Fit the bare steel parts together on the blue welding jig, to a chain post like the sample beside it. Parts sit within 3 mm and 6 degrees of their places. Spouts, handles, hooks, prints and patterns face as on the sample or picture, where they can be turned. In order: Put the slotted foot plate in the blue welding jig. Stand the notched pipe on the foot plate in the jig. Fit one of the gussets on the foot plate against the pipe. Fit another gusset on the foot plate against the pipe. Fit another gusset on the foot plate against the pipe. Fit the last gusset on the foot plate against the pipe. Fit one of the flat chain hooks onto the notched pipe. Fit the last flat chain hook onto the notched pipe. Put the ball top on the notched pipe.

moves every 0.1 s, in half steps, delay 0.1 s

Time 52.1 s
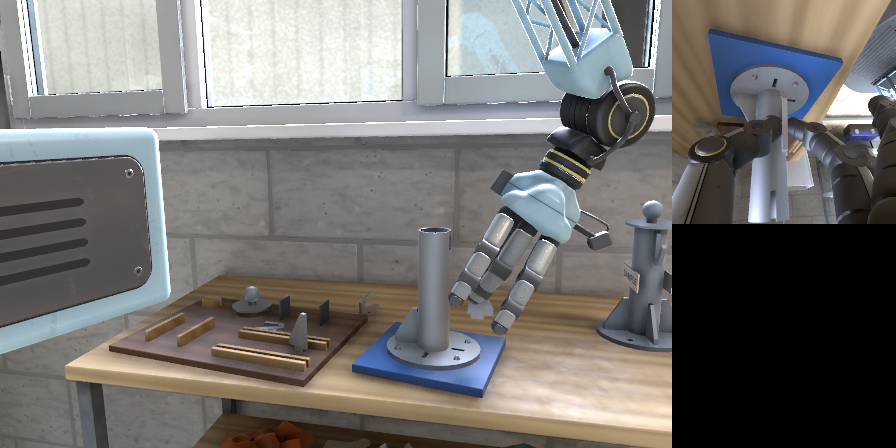C510 R547558425448585511468493405000t500488675i530595677m500510678r470595676e517411381

R479528508501512499500
hold
hold
hold
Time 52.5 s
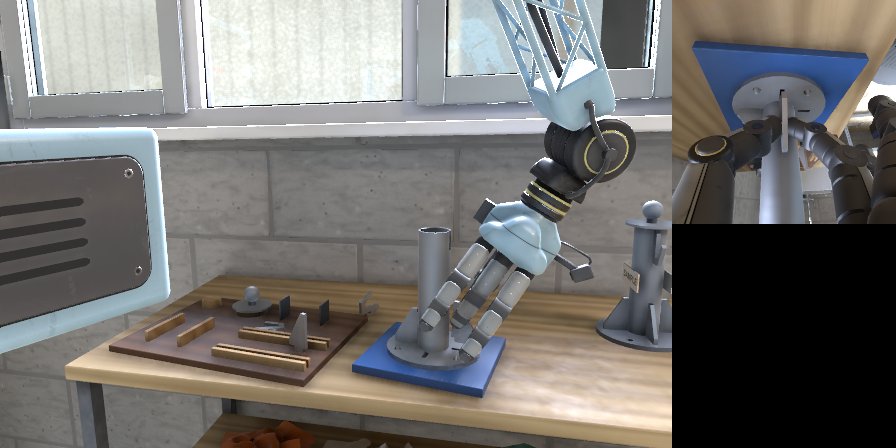C510 R543564427450585515461493408000t500488675i530595677m500510678r470595676e517412382

R496506502501502499500
R493514505503502497500
R495516503
R497512503
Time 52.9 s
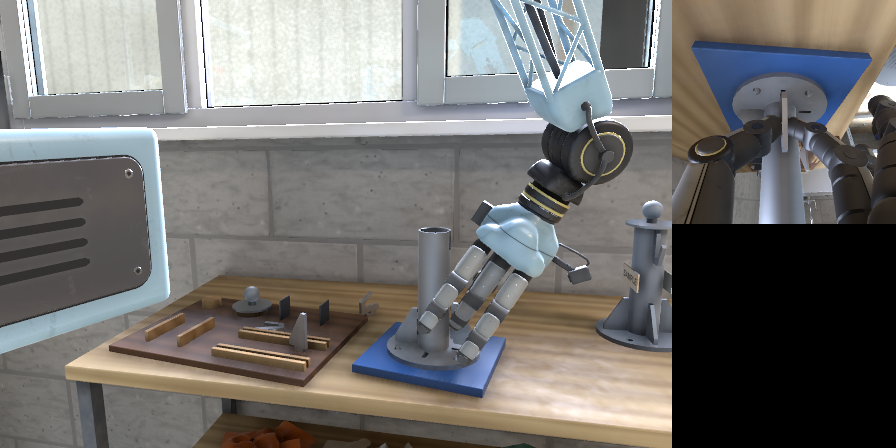C510 R543565427451586516460495408000t500488675i530595677m500510678r470595676e517412382

R499506499
R497502495499500499500
R498504496496500499500
R502506504493500499500
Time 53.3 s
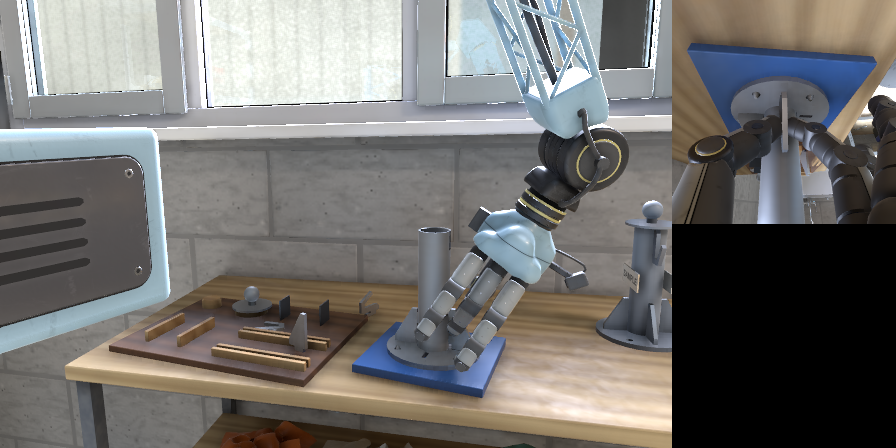C510 R542567427451586516460495408000t500488675i530595677m500510678r470595676e517413382

R501508508493500499500
R499506507491500498500
hold
hold
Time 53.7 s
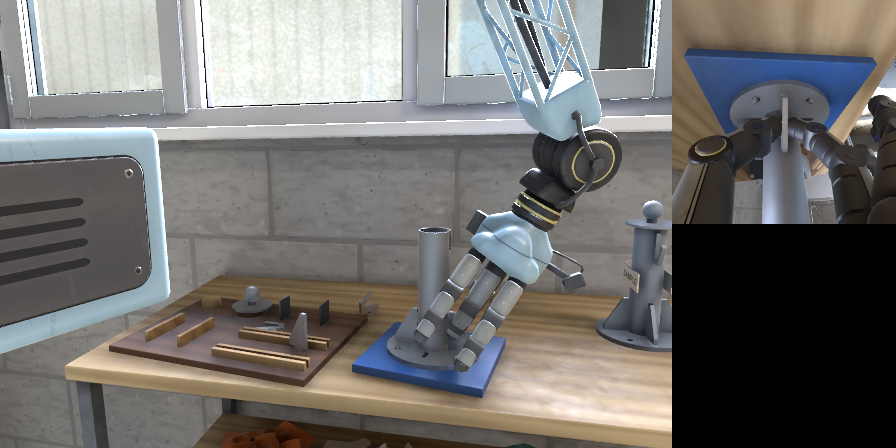C510 R542568428452587512460491409000t500488675i530595677m500510678r470595676e515415385

hold
R500500500t500514493m500476488
Rt500505498m500492497
Rt500499500m500500501
Rm500501500
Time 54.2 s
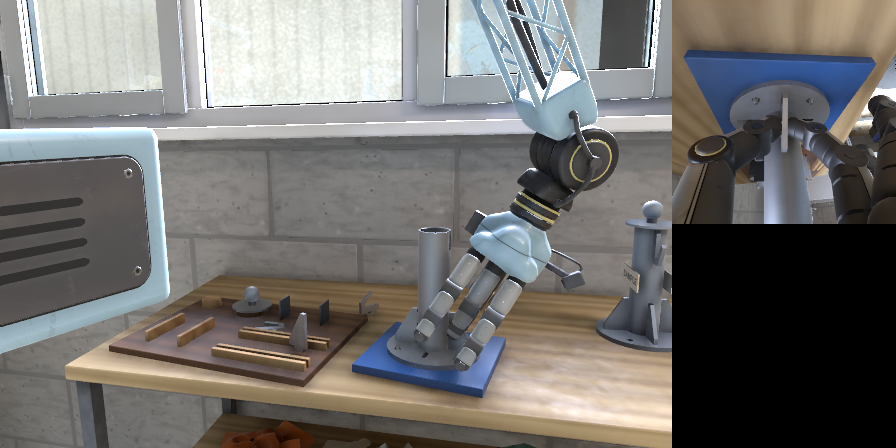C510 R542568428453587511460490409000t500487675i530595677m500511678r470595676e515415386

Rt500499500
Rm500500499
Rt500497500m500502499
Rt500492500i500510495m500507499r500510495
Rt500487500i500517491m500512500r500519489
Rt500487500i500517490m500513500r500520488
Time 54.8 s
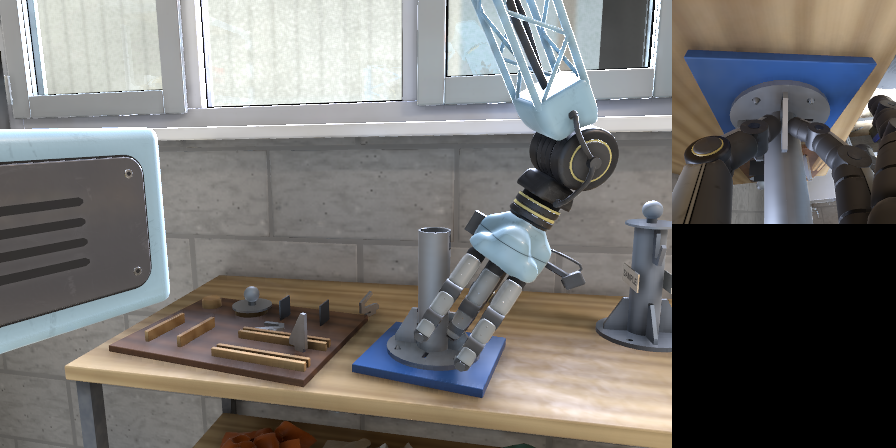C510 R542568428453587511460490409007t500484676i530596676m500514678r470596676e515415386

Rt500492500i500514490m500508500r500519487
Ri500510493m500504500r500513490
R503498500i500512491
R507486498i500509493r500505496
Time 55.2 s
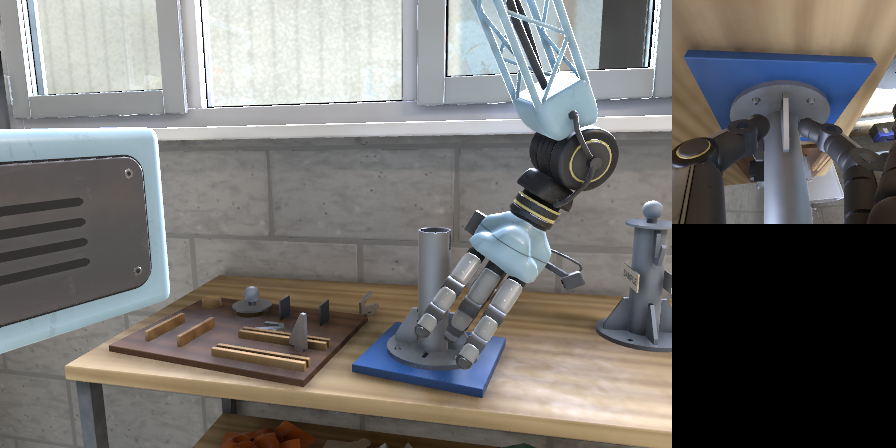C510 R542568428453587511460490409030t500472676i530615664m500526678r470619661e515415386

R517472496r500503498
R522456496500494500500i500502498
R528444498500486500500
R527424505499470499500
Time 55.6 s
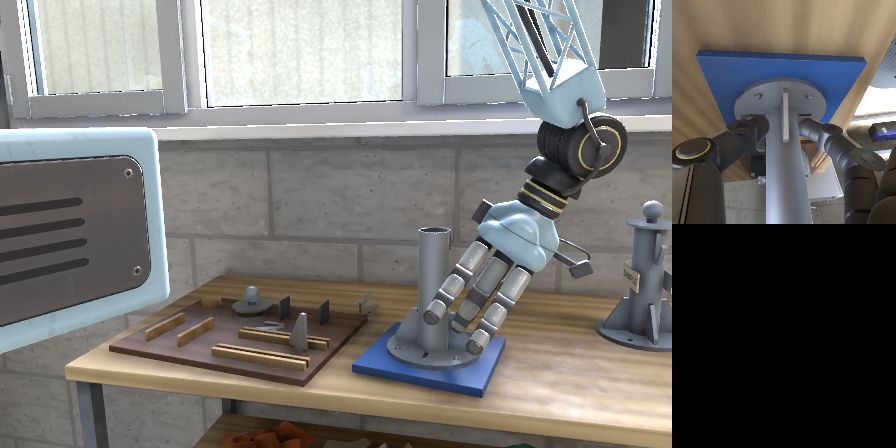C510 R545563428453587510461490408030t500472676i530624658m500526678r470625657e514412385

R528406514500456497500i500502498
R517394526498444496500i500503497
R506392535498436496500
R490400542498432496500
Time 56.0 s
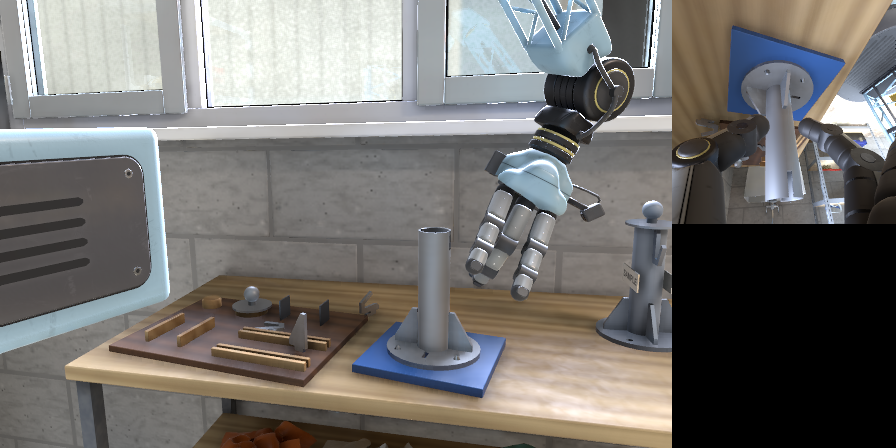C510 R551545430453588497488490401031t500472676i530622659m500526678r470624657e510407385

R479410545498432496500i500504496
R467420546501432496500
R457432545501430496500
R444444542501430496500
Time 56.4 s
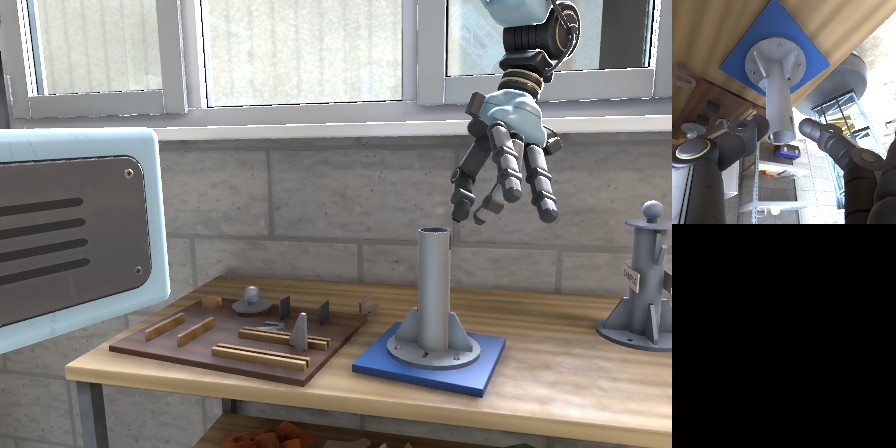C510 R548526438463590476535490407031t500472676i530622659m500526678r470624657e500402389

R436454539501432496500e443470513
R427468534503432497500
R422484527503432497500
R416502519503432497500
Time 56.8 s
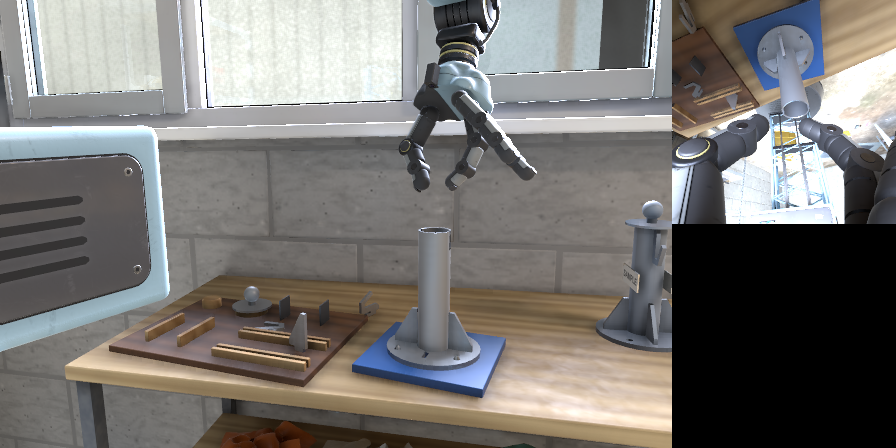C510 R536516446481591464575490435031t500472676i530622659m500526678r470624657e488396391

R416512514503434497500
R418522505504434498500
R420530496506434500500
R422540492504432501500
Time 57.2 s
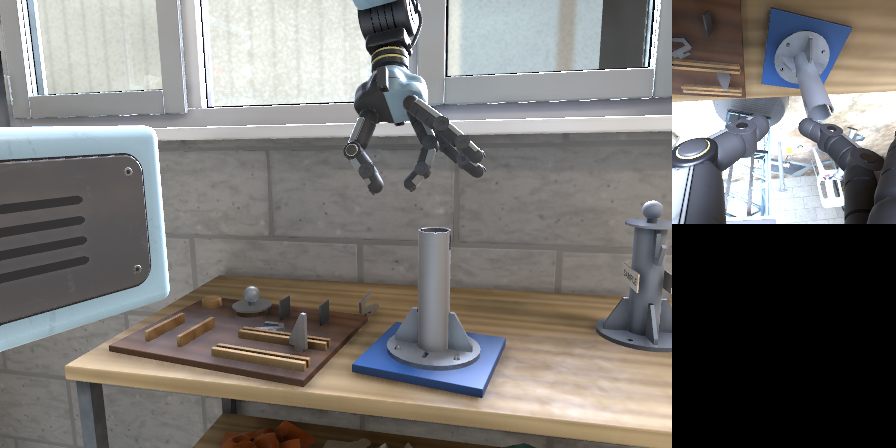C510 R519518449501592461597489478031t500472676i530622659m500526678r470624657e474389391

R424546486504432501500
R425554485504432501500
R425558479504434501500
R425566473504434501500e466486494
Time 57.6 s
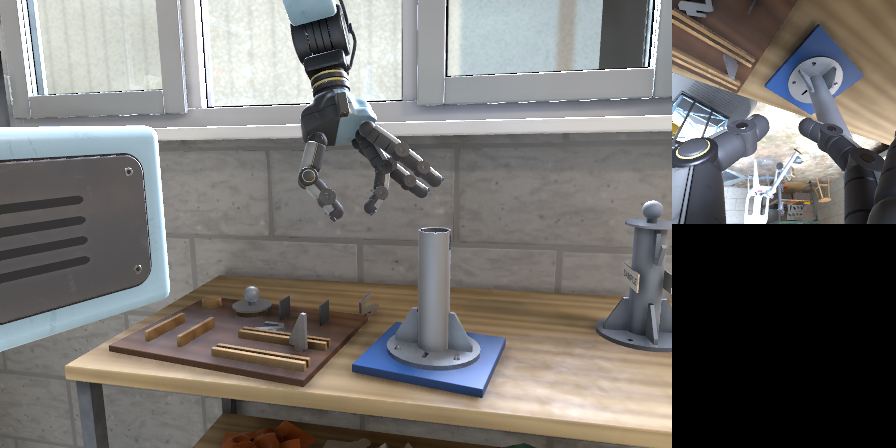C510 R503528447518593469596490526031t500472676i530622659m500526678r470624657e464383389

R427574468504434501500e469492499
R430580465504438501500
R436578464503446503500
R449570471503462503500
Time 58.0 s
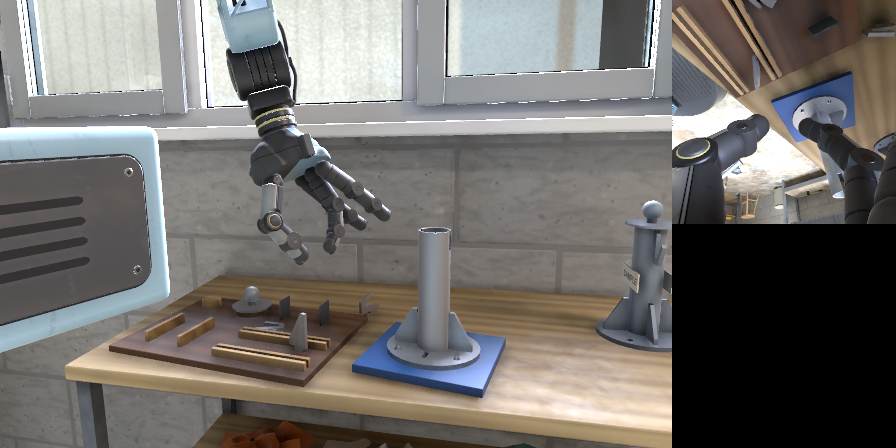C510 R488543442529594483573490567031t500472676i530622659m500526678r470624657e457382390

R467554476501474501500
R485530487501488501500
R496510496
hold
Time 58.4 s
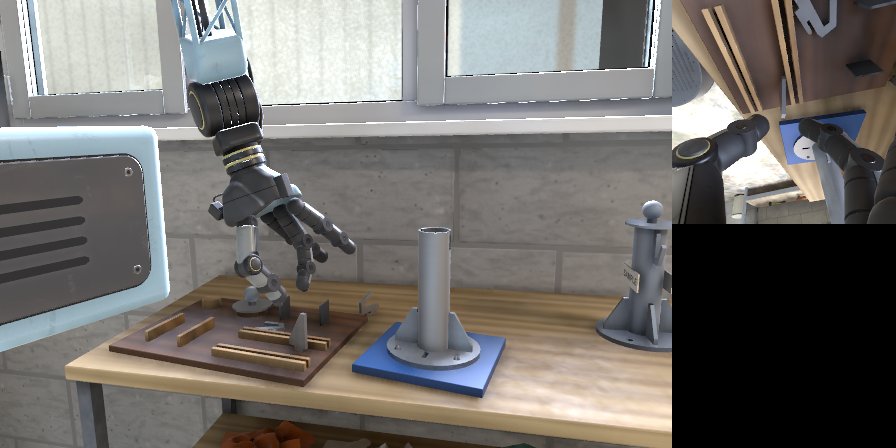C510 R480554437531595490558490581031t500472676i530622659m500526678r470624657e451385394

hold
R506518500499504501500t500503500i500503498m500497500
R513536498497510503500t500504500m500496500
R517544496497510503500t500504500
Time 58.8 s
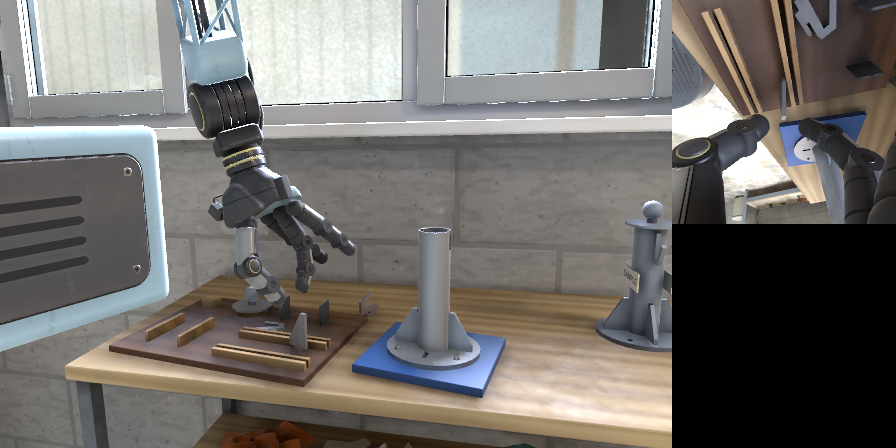C510 R480555437530595490559490580030t500472676i530623659m500526678r470624657e451386394

R514536496t500504500m500496500
R510532495500502500500t500504500m500496500
R508528497t500504500m500496500
R507518498t500504500m500496500
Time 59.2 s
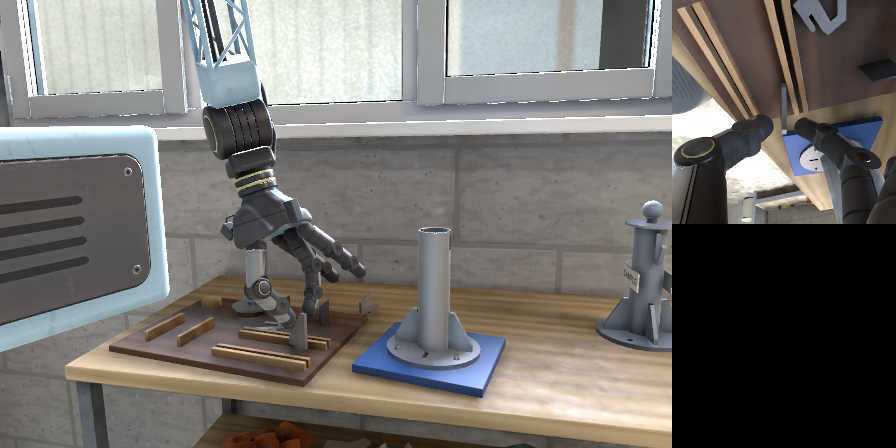C510 R483563436528595487563492578021t500477676i530624657m500521678r470624657e454392399

Rt500504500m500496500
R500500500t500504500m500496500
Rt500504500m500496500
Rt500504500m500496500
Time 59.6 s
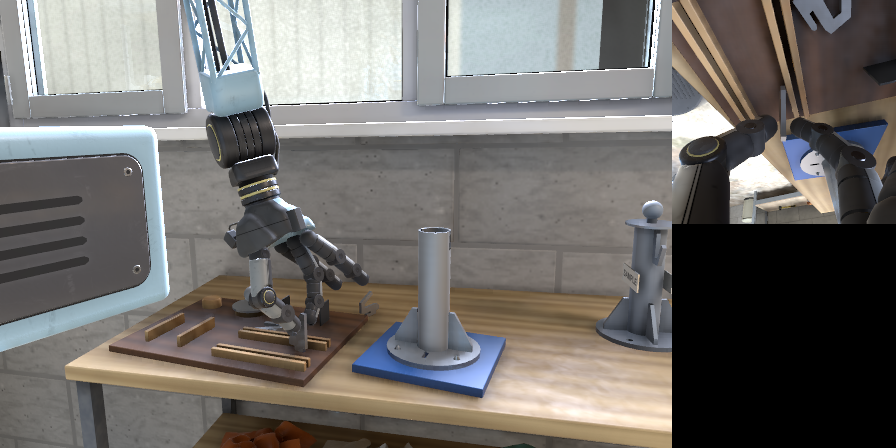C510 R484566436528595487563492577012t500481675i530625657m500516678r470624657e454394401

Rt500504500m500496500
Rt500504500m500496500
Rt500504500m500496500
Rt500499500m500499500
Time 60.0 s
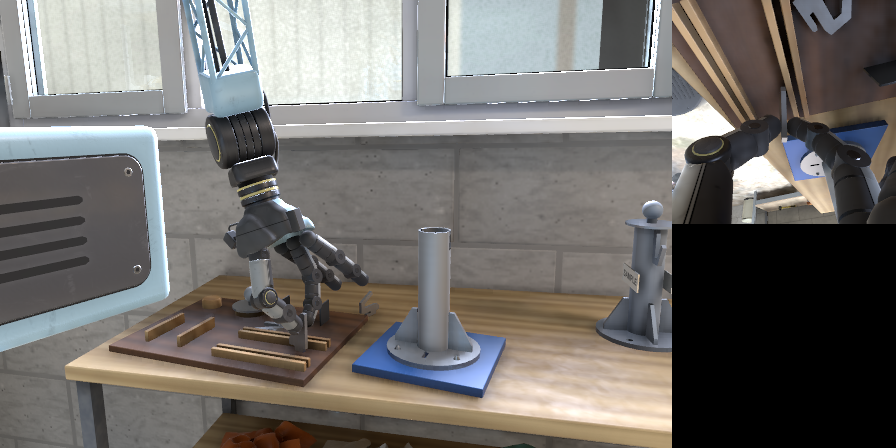C510 R484566436528595487563492578003t500486676i530625657m500512678r470624657e454394401

Rt500507497i500497503m500488495r500497503
R500496500t500514493i500493506m500477488r500493506
R500482500t500520490i500493506m500471483r500493506
R503464497500498500500i500492506m500472485r500492506
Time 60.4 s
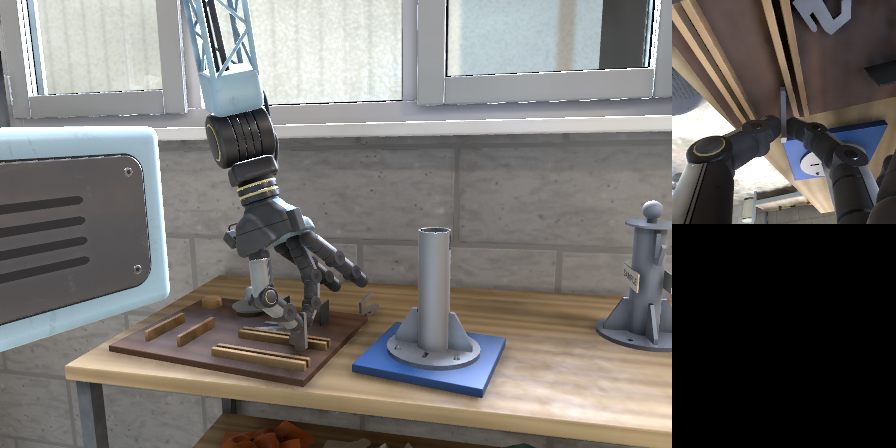C510 R484565436528595487563492578000t500487675i530621660m500510677r470621661e454393401

R512448489500486500500t500519491i500492506m500472485r500492506
R523442480500470500500i500492506r500492506
R534440474500454500500i500492505r500492505
R542444471499444499500i500492505r500492505e521444441
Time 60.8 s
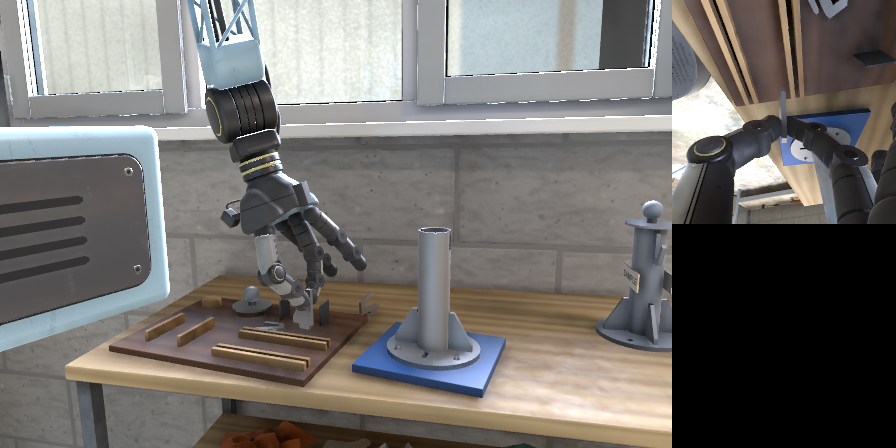C510 R487555433530595491551492586000t500487675i530612667m500510677r470612668e454386394

R551454470499438499500i500492505r500493504e524452443
R555464471499436499500i500492505r500492504
R554474473499436499500i500492504r500493504
R554482476499440499500i500495502r500494503
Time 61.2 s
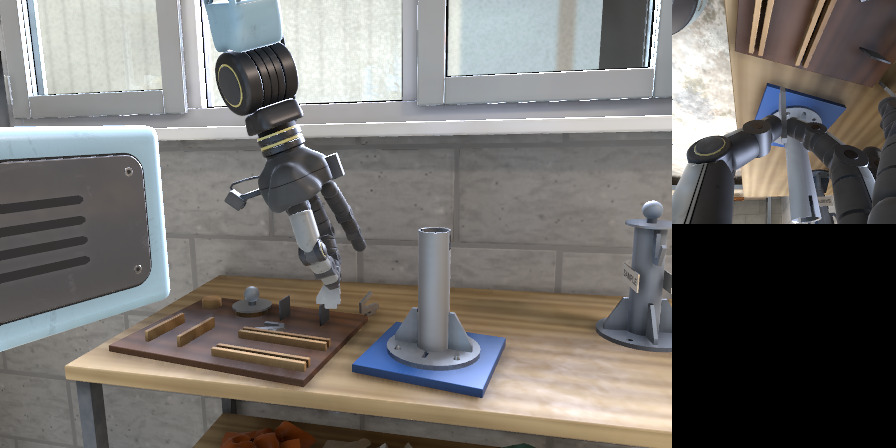C510 R499546427531595507502492600000t500487675i530601674m500510677r470601673e459374380

R543492482499454499500i500497501r500494503
R529498488499470499500i500496502r500496501
R521500494500478497500
R521500492500478497500r500498501
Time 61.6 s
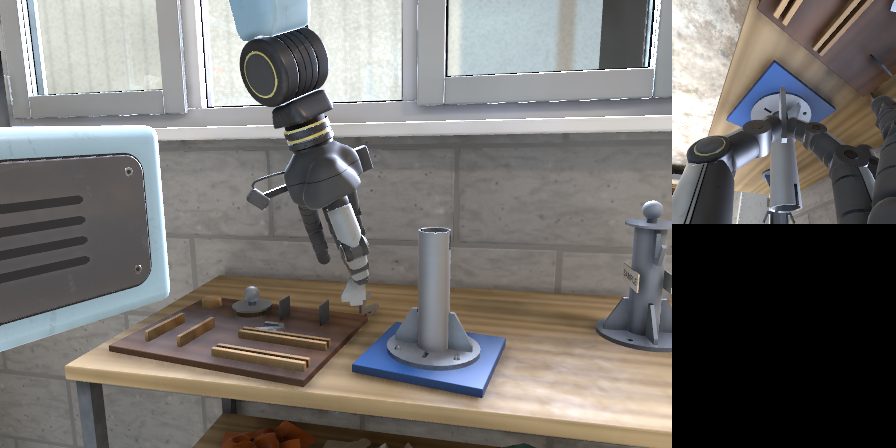C510 R505545424529595514478493597000t500487675i530597676m500510677r470595676e461372378

R521502492499478499500
R521502492500478500500e444514530
R521504494500478500500e418526545
R518504497501476499500e415532548
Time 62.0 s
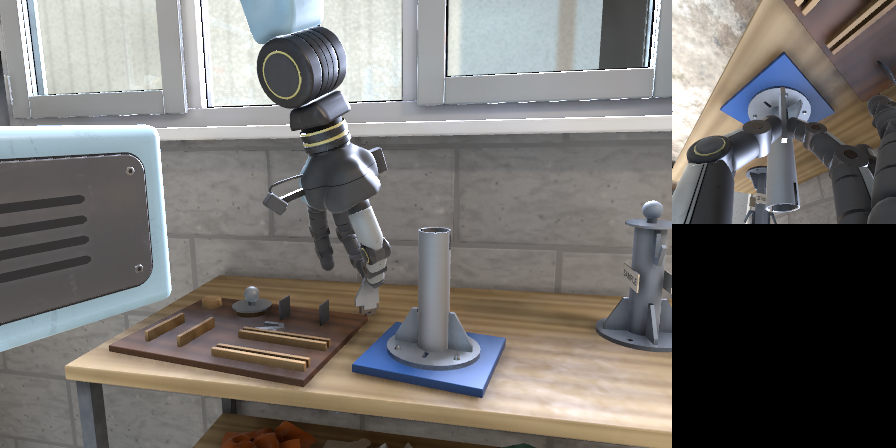C510 R509545423527595518463493593000t500487675i530595677m500510677r470594677e456373380

R520504496500476497500e446530537
R527504494500478497500e472524529
R524506494500478497500e487522523
R529514494500468497500e498532533
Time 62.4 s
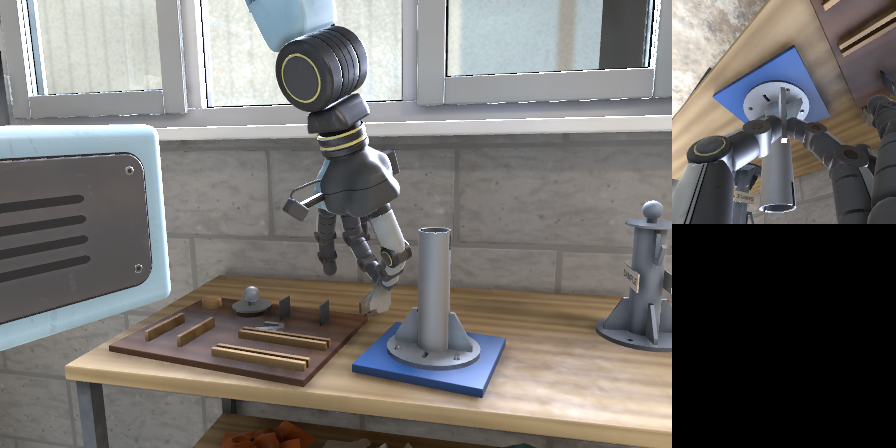C510 R513546422524594522447493585000t500487675i530595677m500510677r470594677e444379388

R545524492499452499500e514548544
R555536495499444499500
R557548502501444499500
R549550508501452499500
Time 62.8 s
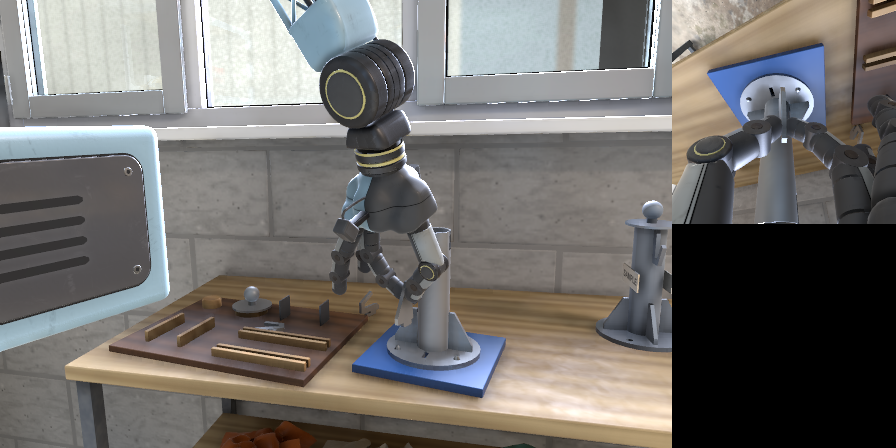C510 R522552421517594529422495563000t500487675i530595677m500510677r470594677e446388397

R538546512501464499500
R521532513500478500500
R507514507500490500500
R501502501
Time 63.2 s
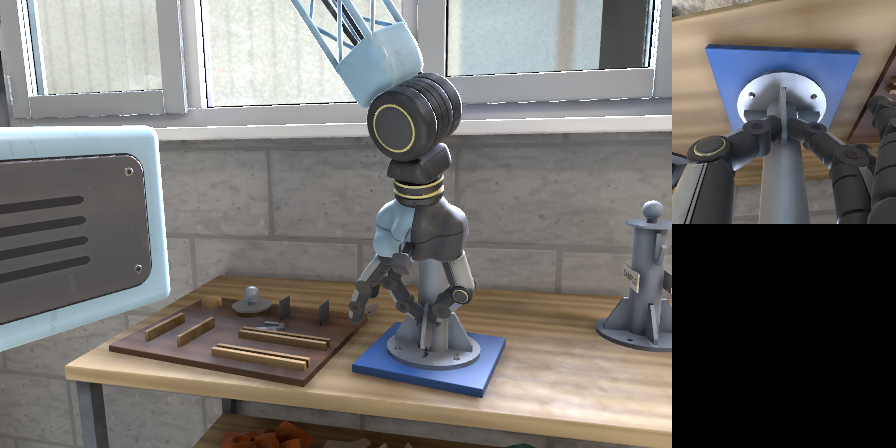C510 R529561424510594532410494543000t500487675i530595677m500510677r470594677e455400405

hold
hold
R497506500501500499500
R496510502
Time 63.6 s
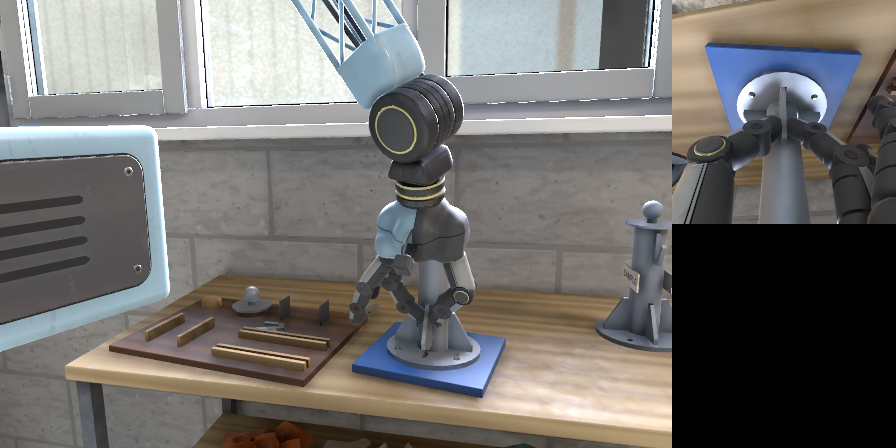C510 R529561424510594533410495542000t500487675i530595677m500510677r470594677e456400405

R496514502
R499510501
R496508502
R495504503501500501500
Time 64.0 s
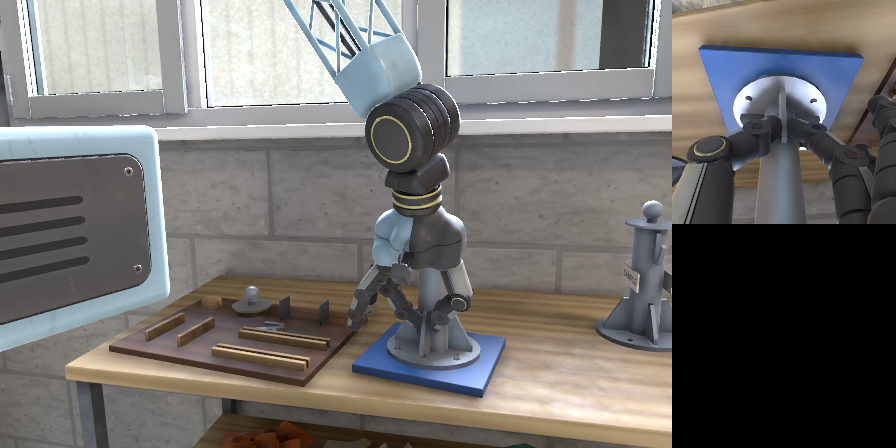C510 R528563424510594533410495542000t500487675i530595677m500510677r470594677e456402407

R499504501500500503500
R505504497500500506500
R508508497501500508500
R507508498499500510500
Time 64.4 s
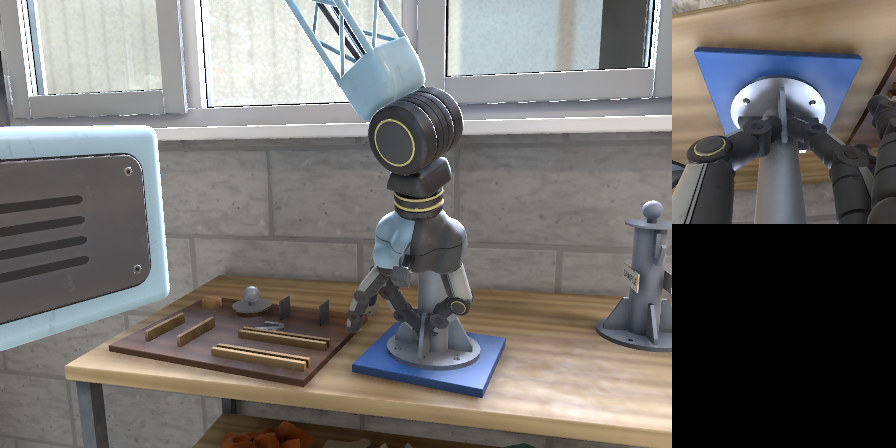C510 R528564424508594533410492542000t500488675i530595677m500510677r470594677e457403407

R504504501
hold
hold
Rt500509496m500485493
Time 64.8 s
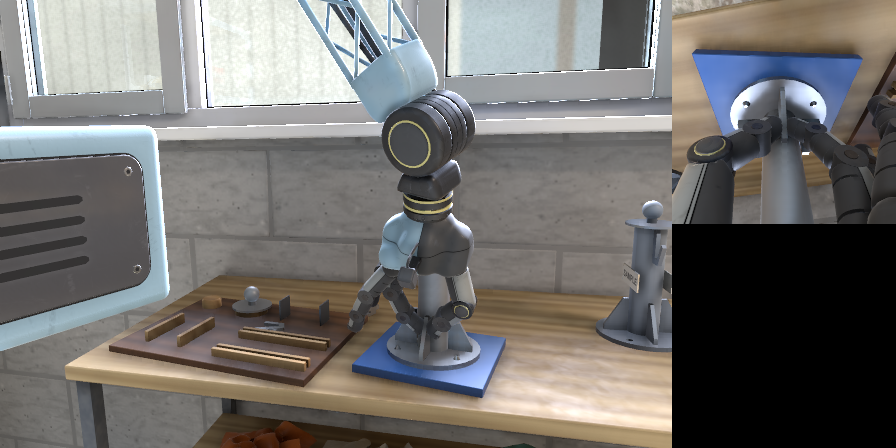C510 R528565424504594533410489542000t500488675i530595677m500510677r470594677e461403407

R501500499t500501500m500499500
Rt500499500m500501500
hold
Rt500499499m500500499
Rt500499500
Rt500495500i500502499m500504500r500502499
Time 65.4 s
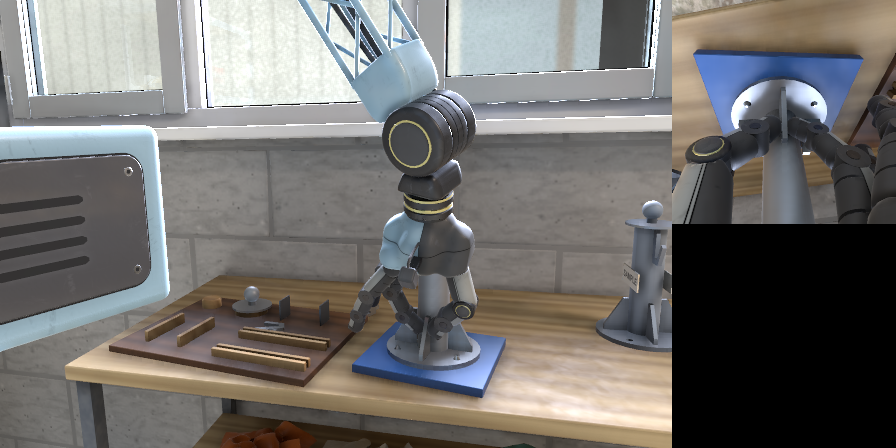C510 R529565424504594533410489542003t500486675i530595677m500512677r470594677e461403407

Rt500489500i500516491m500510500r500516491
Rt500485501i500519489m500514501r500519489
Rt500489501i500519488r500520488
Rt500494501i500515489m500506501r500517488
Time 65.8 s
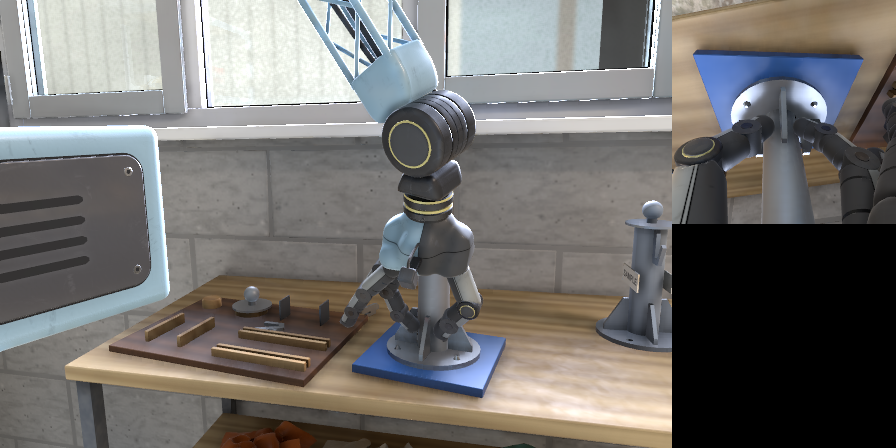C510 R529565424504594533410489542024t500475675i530609669m500522678r470609669e461403407

Ri500512491m500502500r500512491
R500492497i500509493r500508494
R498478493
R495462488
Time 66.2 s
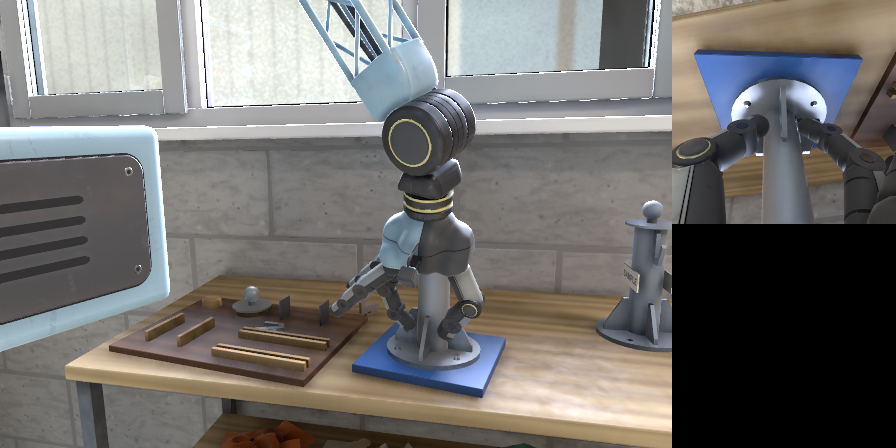C510 R529564424504594533410489542031t500472676i530623658m500526678r470624658e461403406

R493450483499500501500r500501499e483458474
R481436483495502503500
R462422485490504505500r500503497
R443414498488506505500
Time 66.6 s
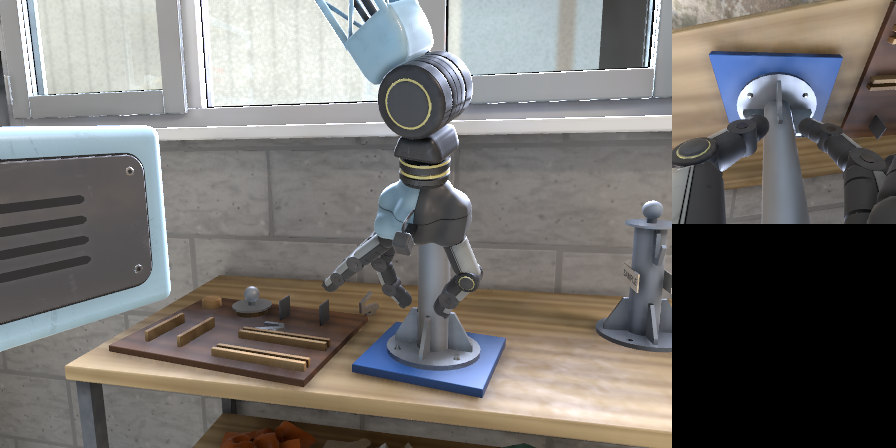C510 R524551420503595530411489544031t500472676i530624658m500526678r470623659e455390398

R433418518486508506500e412442457
R432430544484508509500e404472479
R442450571482508511500
R457468590479510511500
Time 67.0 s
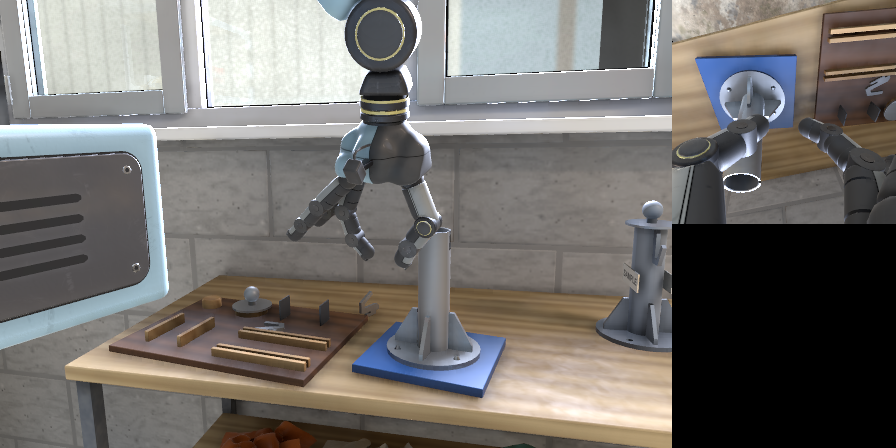C510 R513537425500598521414489549031t500472676i530624657m500526678r470622659e441382392

R473492609479510511500
R486510621480510514500
R499526625480512514500
R510538621481512515500
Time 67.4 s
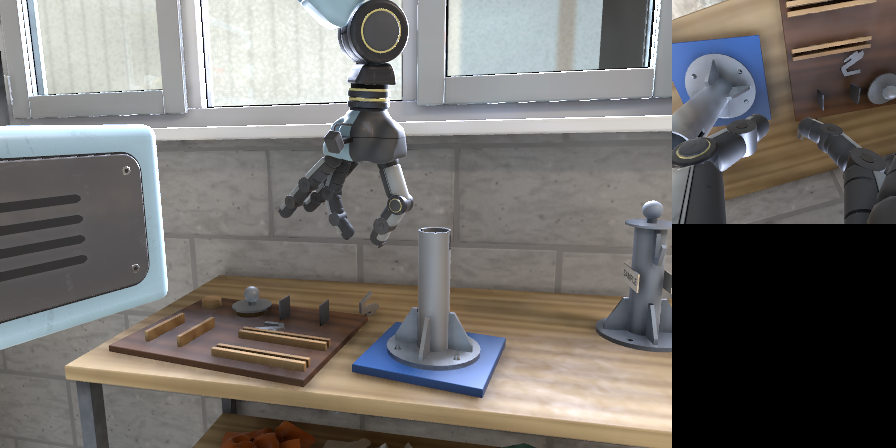C510 R508536447492599507419490557031t500472676i530624657m500526678r470622659e430393401

R515550615482510514500
R522558611485508514500
R523566598489508512500
R521572582492506509500
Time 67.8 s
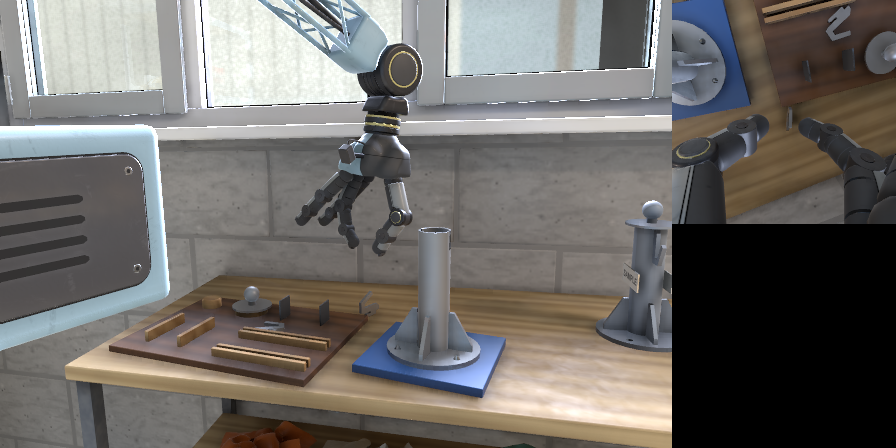C510 R512546470483598494424491564031t500472676i530624657m500526678r470622659e437417416

R512568556496504507500
R506558532499504504500
R502532513
R500512503
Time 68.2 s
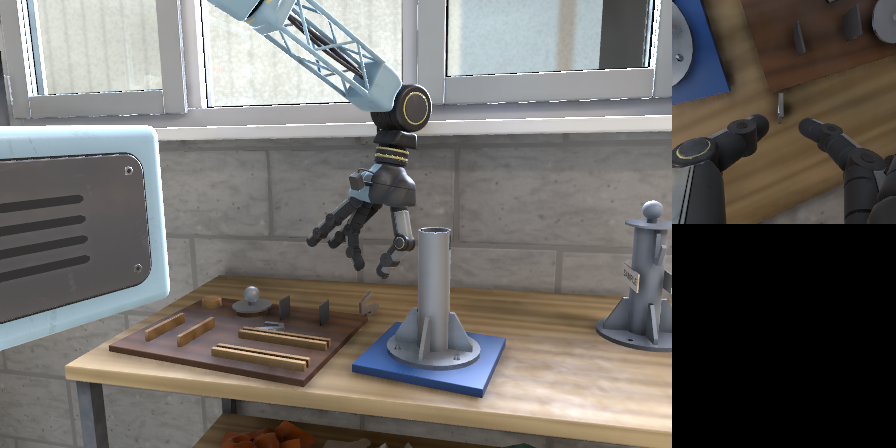C510 R514559480479597489426491567031t500472676i530624657m500526678r470622659e447436423

R500500500
hold
R500504500t500502500m500499500r500502498
R498518496t500505500m500495500
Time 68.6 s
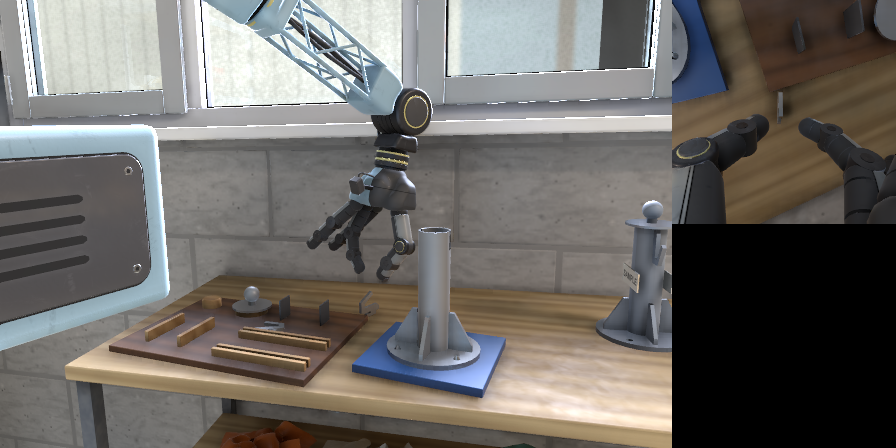C510 R514559480479597491426491567031t500472676i530624657m500526678r470622659e448437423

R498536493501500501500
R497542492t500505500m500495500r500503497
R495538493t500505500m500495500
R494532495t500505500m500495500
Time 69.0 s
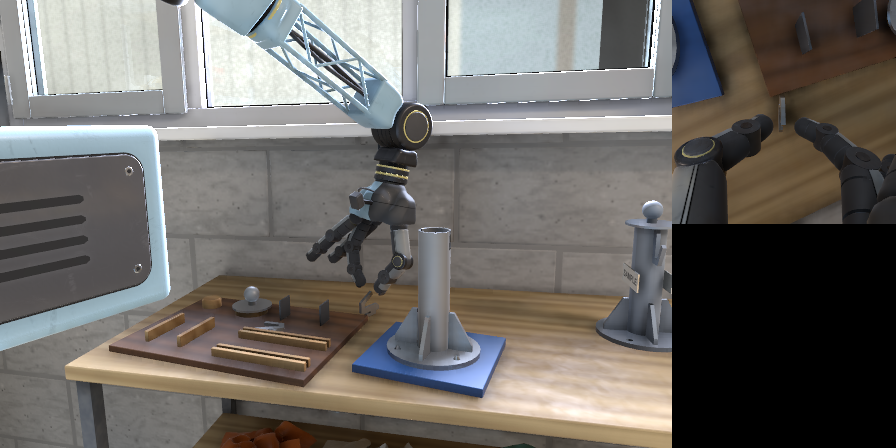C510 R513566479478597491427490567021t500477676i530624657m500521678r470621660e448440424

R496530496t500505500m500495500
R497520497t500505500m500495500
Rt500505500m500495500
Rt500505500m500495500
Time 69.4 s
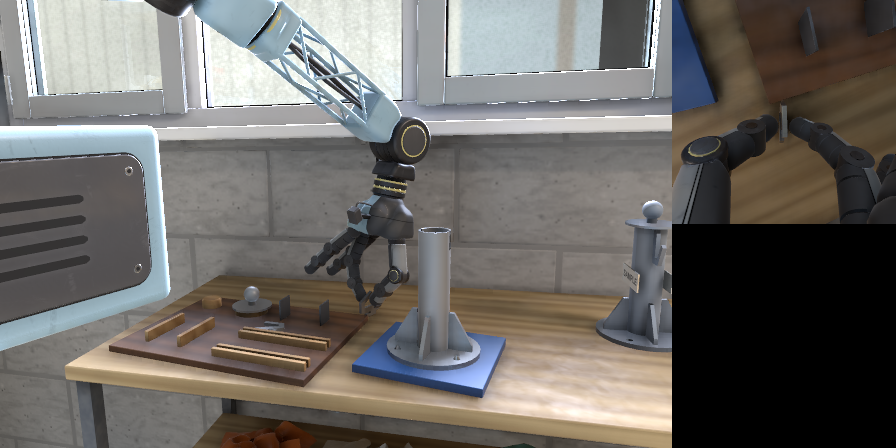C510 R512571478478597491427490567010t500482676i530624657m500515678r470621660e448443425

Rt500505500m500495500
Rt500505500m500495500
Rt500501499m500499499
Rt500508496i500497502m500487494r500502498
Rt500515492i500493506m500476487r500498501
